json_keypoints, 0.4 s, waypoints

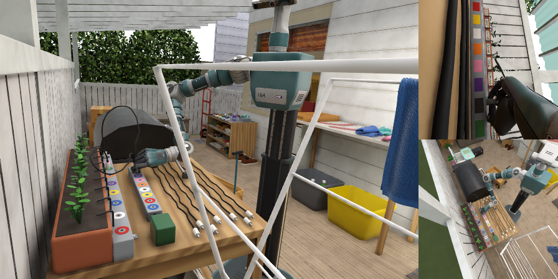R 502 -332 37, 57 -67 -47, 82 40 42, 0, tips 9 41 103, 18 60 107, 6 45 63, -10 43 57, -22 42 51. Base. Camera 1053 484 421, -76 -61 -25, -64 77 6
{"arm": {"points": [433.4, -251.7, 93.2, 493.7, -336.5, 32.6, 510.0, -328.5, 41.0], "thumb": [8.6, 40.7, 102.8], "index": [18.2, 59.7, 107.1], "middle": [6.1, 45.2, 63.1], "ring": [-10.0, 43.4, 56.9], "little": [-21.9, 41.7, 51.1]}, "base": [0.0, 0.0, 0.000]}

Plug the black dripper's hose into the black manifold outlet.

{"arm": {"points": [431.0, -251.6, 87.9, 490.8, -336.5, 27.1, 507.2, -327.9, 34.5], "thumb": [21.4, 63.9, 85.2], "index": [25.6, 31.3, 86.2], "middle": [6.2, 44.4, 63.1], "ring": [-10.2, 42.4, 55.8], "little": [-21.1, 40.4, 52.3]}, "base": [-0.1, 0.0, 0.000]}
